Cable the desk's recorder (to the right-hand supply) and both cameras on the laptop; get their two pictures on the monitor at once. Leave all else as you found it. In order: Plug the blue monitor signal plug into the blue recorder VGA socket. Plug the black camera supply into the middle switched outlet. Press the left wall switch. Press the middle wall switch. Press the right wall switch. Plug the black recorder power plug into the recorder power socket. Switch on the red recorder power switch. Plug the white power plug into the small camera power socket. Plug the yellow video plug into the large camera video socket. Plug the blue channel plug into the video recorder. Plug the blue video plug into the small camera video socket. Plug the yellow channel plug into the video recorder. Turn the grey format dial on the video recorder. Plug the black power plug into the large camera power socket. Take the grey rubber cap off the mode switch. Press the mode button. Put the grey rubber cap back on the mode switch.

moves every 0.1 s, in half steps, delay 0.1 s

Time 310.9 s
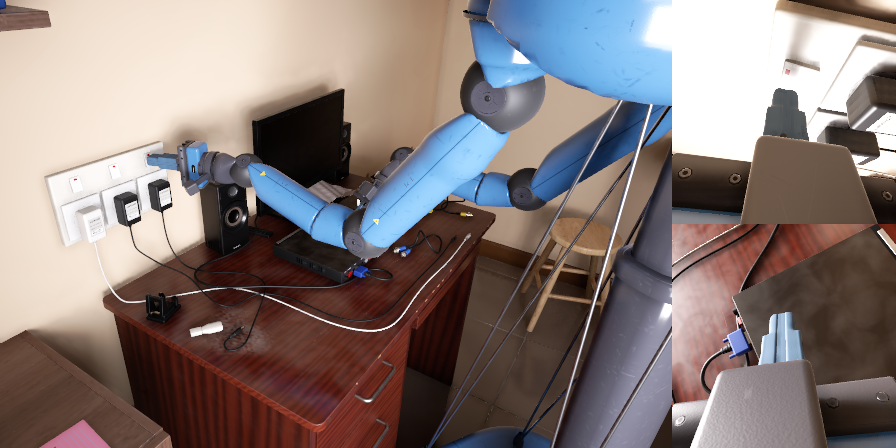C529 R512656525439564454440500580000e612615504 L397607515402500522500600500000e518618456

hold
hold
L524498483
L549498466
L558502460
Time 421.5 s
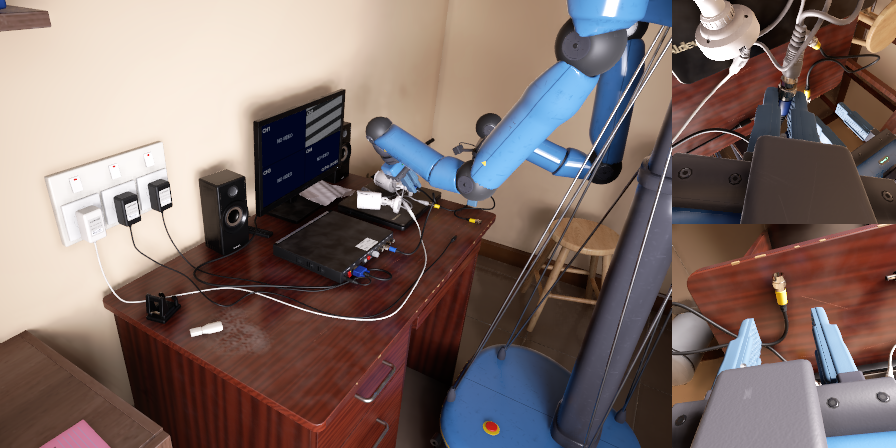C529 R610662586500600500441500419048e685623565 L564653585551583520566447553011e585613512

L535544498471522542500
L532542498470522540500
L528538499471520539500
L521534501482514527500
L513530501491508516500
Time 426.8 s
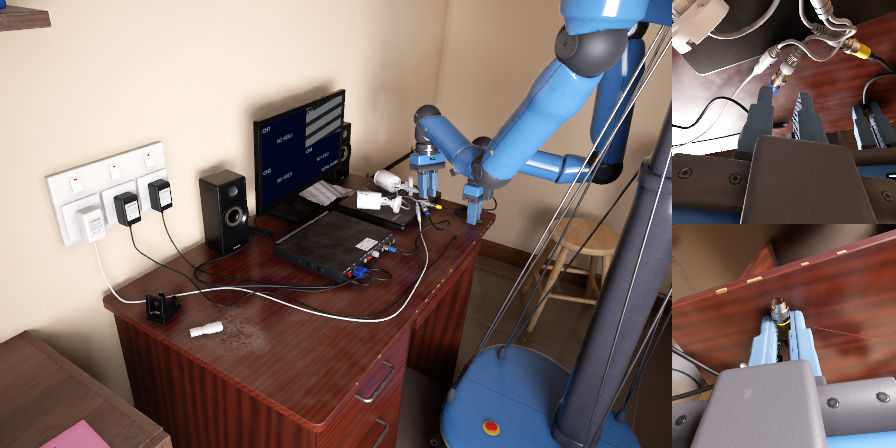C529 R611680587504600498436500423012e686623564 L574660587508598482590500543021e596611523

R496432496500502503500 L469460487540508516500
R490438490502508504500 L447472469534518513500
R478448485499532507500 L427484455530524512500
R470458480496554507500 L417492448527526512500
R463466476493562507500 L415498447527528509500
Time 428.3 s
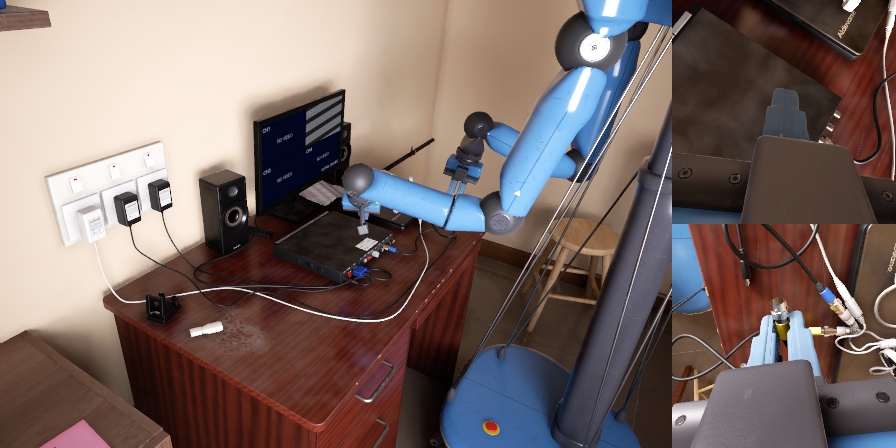C529 R587655567486599507413484546012e670624568 L523658548516570569597499478000e591621485

R460506470503566506500 L497532483506506500500
R462510473506566506500 L500532497
R462512473506566503500 L501530501
R462516473506564503500 L500522500
R464518474507564501500 L500512500
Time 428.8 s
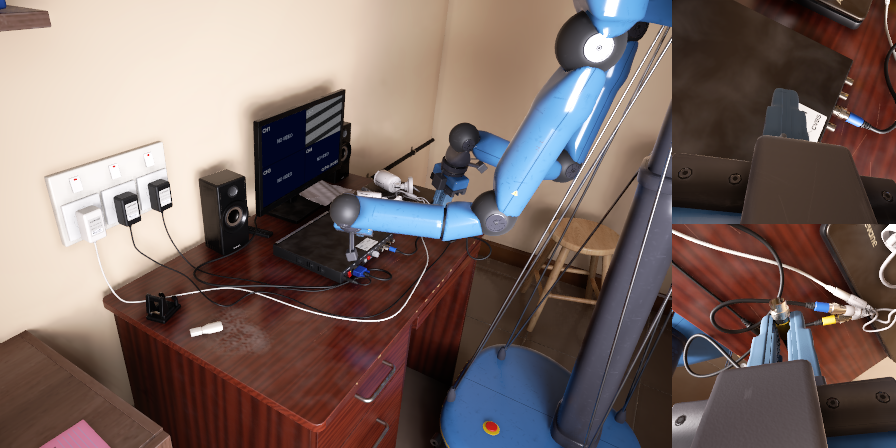C529 R575658559490597520458477588012e656622564 L522666542522564574596500471000e587620484

R465522475507566498500 L500508500
R464524477507566498500 L500508500
R464526477506564500500
R465528475506566500500
R464528474507566498500
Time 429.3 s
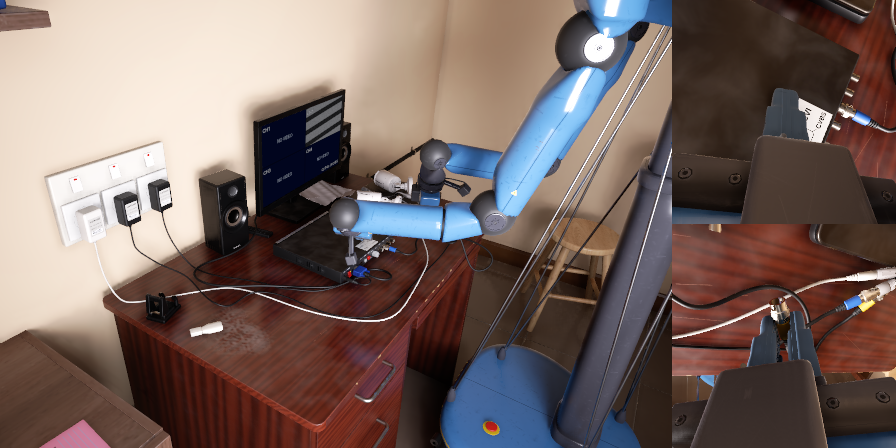C529 R565664552507595529517470594012e638616558 L522668541522564574596501471000e586620484

R467524477507560498500
R481514485503538500500
R494504494
L503504500
hold
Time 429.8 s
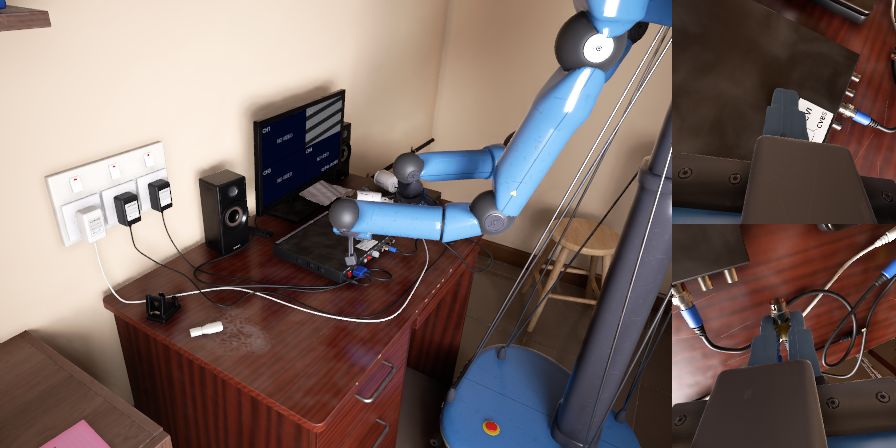C529 R559669547520594528554466577012e624608554 L522668541522564574596501471000e586620484

hold
R487502482
R475506465
R477512469
R488522483
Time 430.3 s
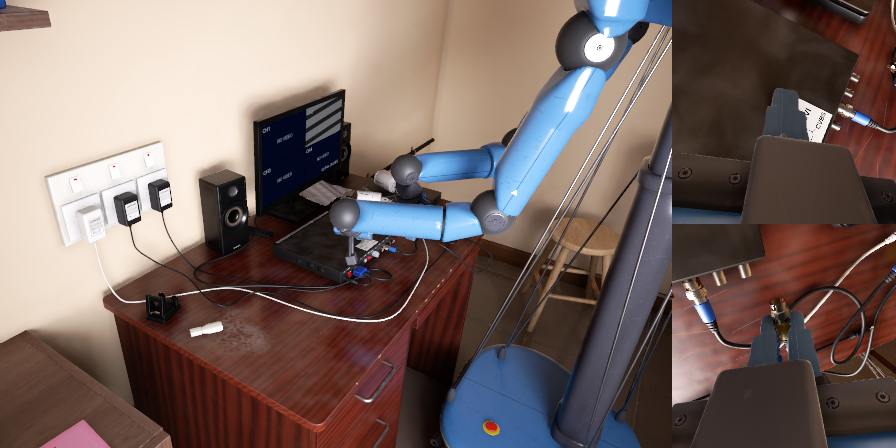C529 R556670544520594528553466577012e620605551 L522668541522564574596501471000e586620484

R496532496
R500534503
R499520507
R493506507501502501500
hold
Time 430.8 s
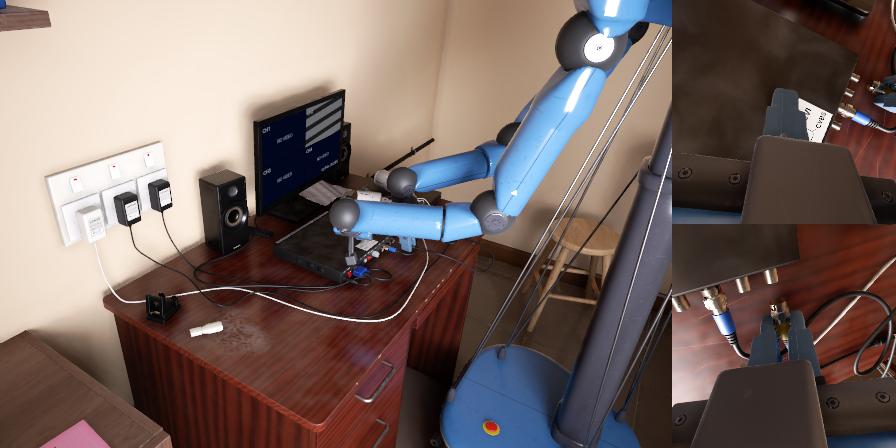C529 R555677542520594528553466577012e617602550 L522668541522564574596501471000e586620484

hold
hold
hold
R497502500
R496502502
R494500503
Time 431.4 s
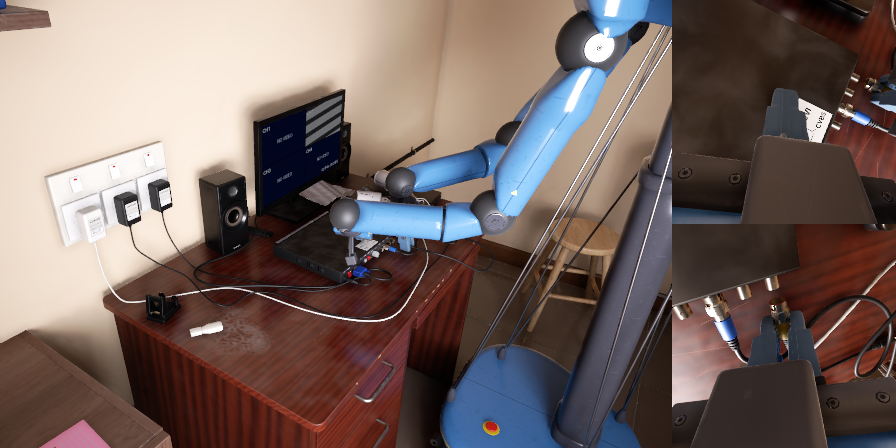C529 R554677543520594528554465577012e616601550 L522668541522564574596501471000e586620484

R494500503
hold
hold
hold
R496502502
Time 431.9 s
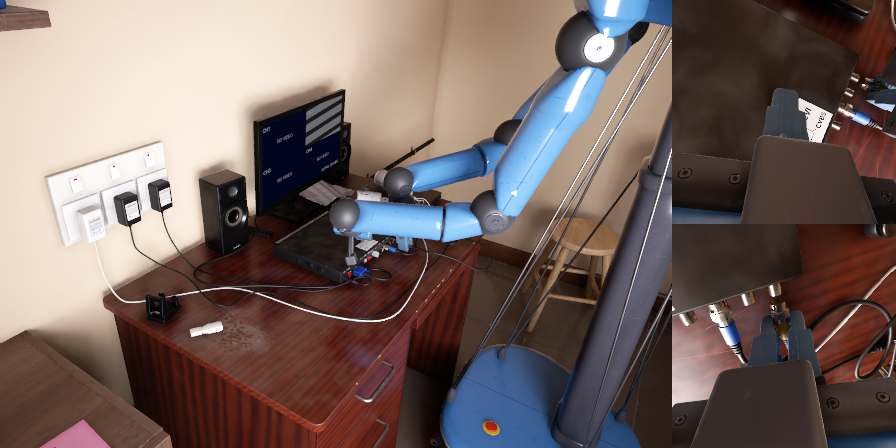C529 R553677543520594528554466577012e615600550 L522668541522564574596501471000e586620484

R493502504
R493500504
R494500503
R494500503
hold
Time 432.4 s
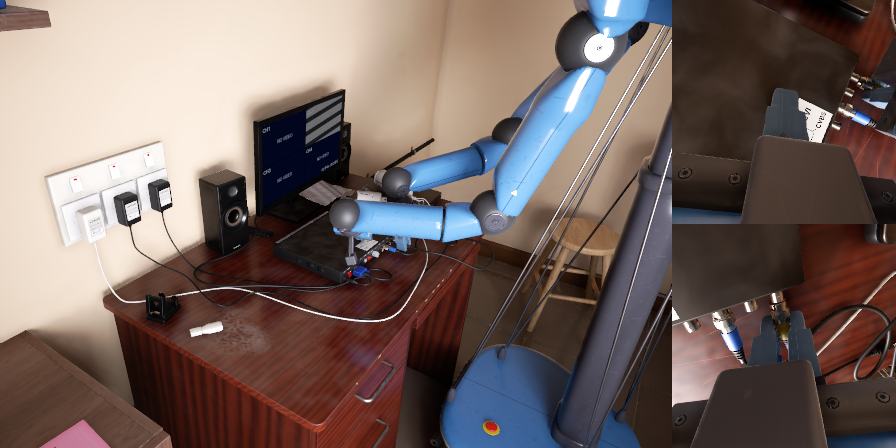C529 R552678544520594528554465577012e613599550 L522668541522564574596501471000e586620484

R493498504
R490498507
hold
R492500506
hold
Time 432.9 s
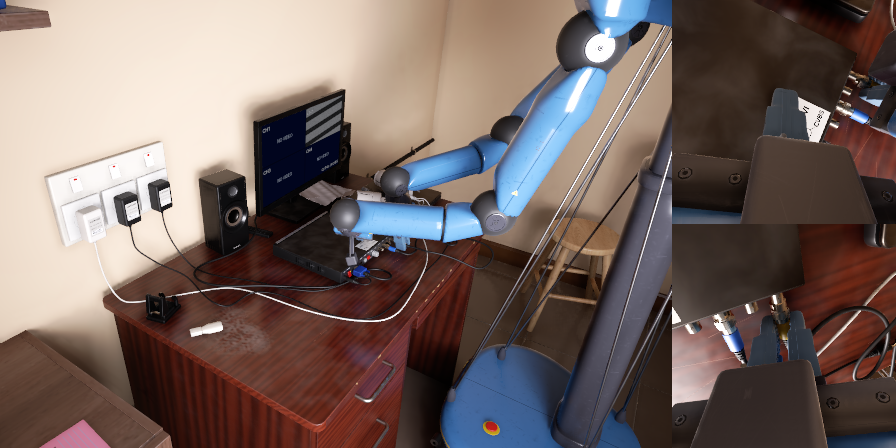C529 R552678544521594528554465577012e612598550 L522668541522564574596501471000e587620484

hold
R496500502
R499500499
R497498500
R494496500
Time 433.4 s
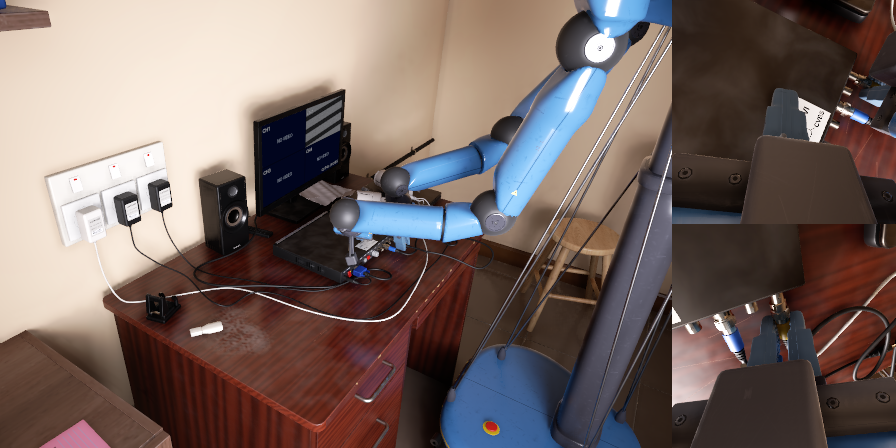C529 R552678544520594528554465577012e612598550 L522668541522564574596501471000e586620484

R496496502
hold
R497498503
R499500504
R500502503
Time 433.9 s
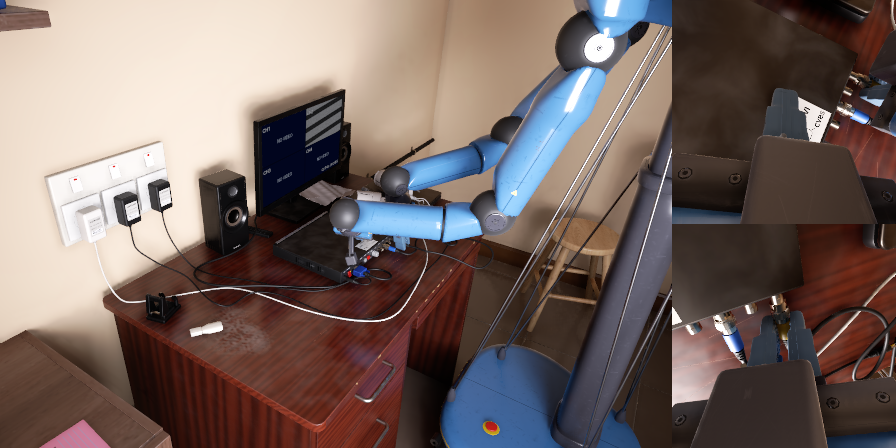C529 R551677545520594528554465577012e613598550 L522668541522564574596501471000e586620484

R501504501
R500504500500500500500
R500504497
hold
R498502496
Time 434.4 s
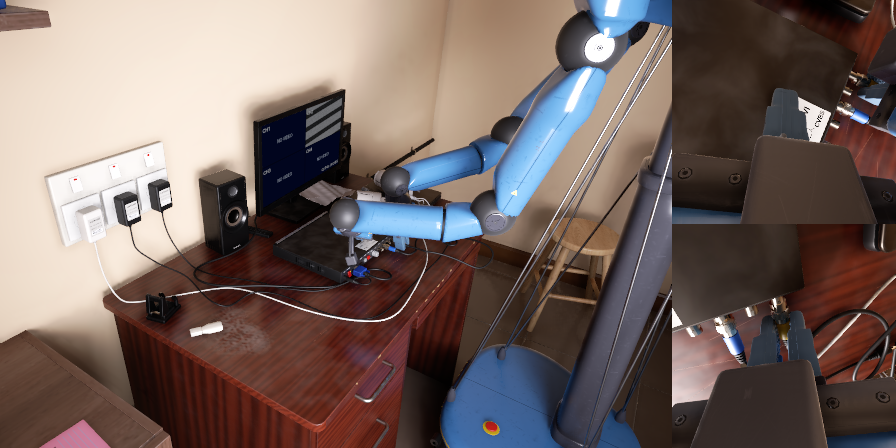C529 R551678545519594528554466577012e612598550 L522668541522564574596501471000e586620484

R498500496
R498498496
hold
R499496499
hold
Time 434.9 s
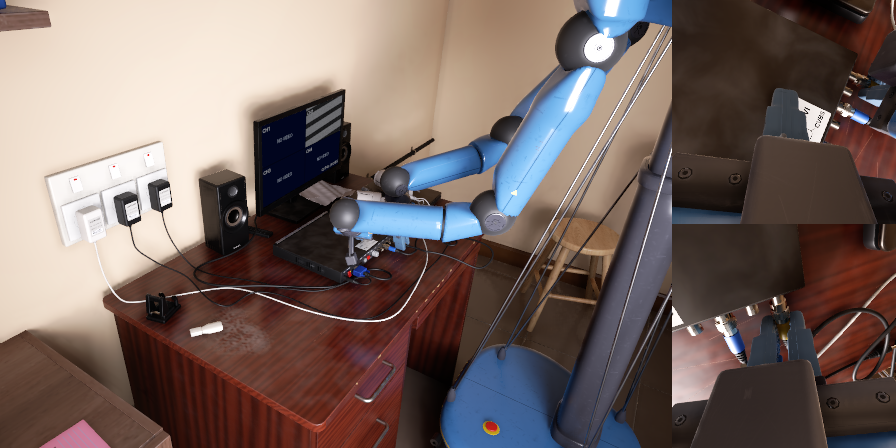C529 R551678545520594528554465577012e612598550 L522668541522564574596501471000e586620484

hold
R496498502
R494498503
R494498503
hold
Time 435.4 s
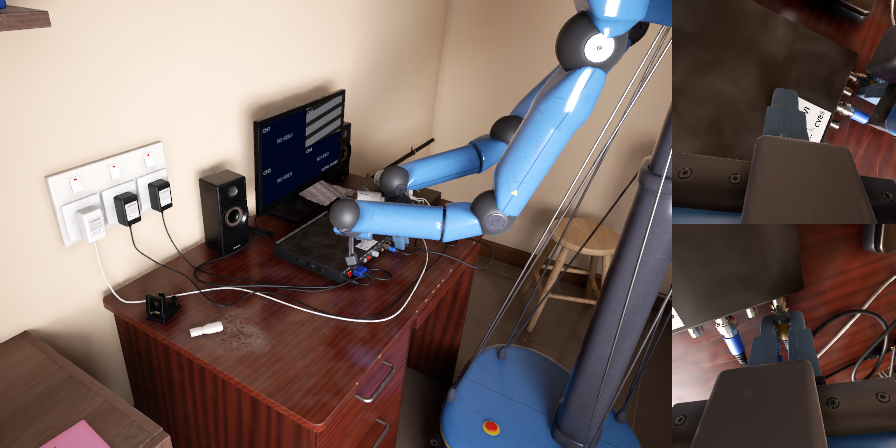C529 R551677545520594528554466577012e612598550 L522668541522564574596501471000e586620484

hold
hold
R492500503
R489500506
R492500506
R493500504497498503500
